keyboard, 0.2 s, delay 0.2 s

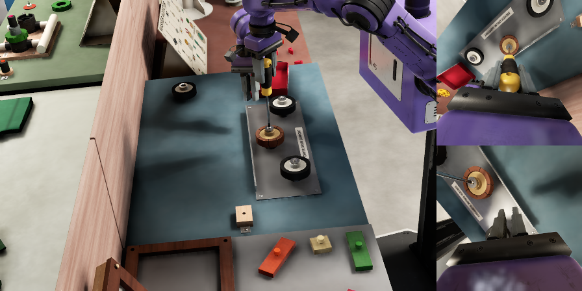R -8 1018 1694, -2 94 -35, -91 13 40, 16. L 35 884 1579, -1 100 0, -70 0 -71, 35. Base. Camera 1123, -6 57 82, 99 10 0

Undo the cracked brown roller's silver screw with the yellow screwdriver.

L> r7 e9 x10
